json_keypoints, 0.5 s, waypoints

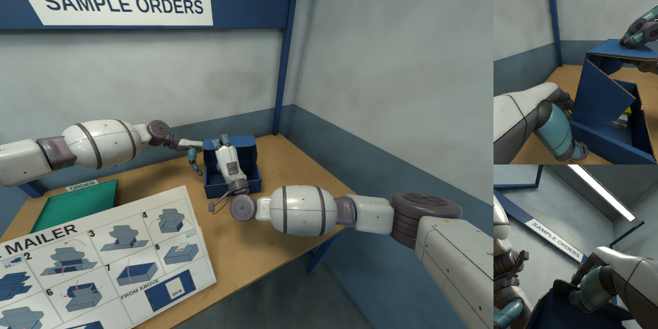R 737 137 225, 91 41 -10, 10 2 99, 0, tips 22 47 152, 32 67 154, 5 68 155. L 797 216 63, -30 -40 -87, -80 60 0, 68, tips 21 -13 153, 30 -102 155, 5 -102 155. Base. Head 3 40. Camera 225 4 567, 77 4 -64, 5 -100 0
{"right": {"points": [627.9, 88.1, 237.1, 735.8, 136.7, 214.6, 737.9, 137.1, 234.8], "thumb": [21.9, 46.5, 152.4], "index": [31.5, 66.9, 153.5], "middle": [4.7, 67.6, 154.8]}, "left": {"points": [832.4, 263.6, 166.7, 761.3, 242.4, 62.6, 831.8, 189.1, 62.8], "thumb": [20.8, -13.5, 153.3], "index": [29.9, -102.3, 154.6], "middle": [5.5, -102.2, 154.6]}, "base": [0.0, 0.0, 0.000], "head": [0.051, 0.698]}

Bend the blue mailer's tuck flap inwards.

{"right": {"points": [631.1, 89.4, 211.8, 735.8, 137.2, 173.2, 742.2, 138.3, 210.4], "thumb": [21.7, 36.0, 152.2], "index": [31.8, 79.4, 153.8], "middle": [3.8, 80.8, 154.9]}, "left": {"points": [832.4, 263.8, 166.5, 761.7, 242.3, 62.4, 831.1, 189.5, 62.7], "thumb": [21.1, -13.2, 153.2], "index": [29.8, -99.9, 154.6], "middle": [5.5, -102.4, 154.6]}, "base": [0.1, 0.0, 0.000]}
